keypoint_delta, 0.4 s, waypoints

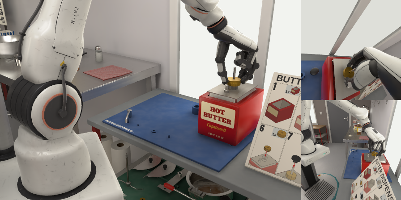R 279 338 978, 0 100 -1, 98 0 21, 39, tips 21 36 176, 34 96 179, 9 96 178, -14 61 80, -31 60 72. Base. Camera 552, -1 39 92, 100 3 0

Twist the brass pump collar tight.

R500501502516500529480500466t503517497i498489497m500492498r500500500l501500500 B500500500
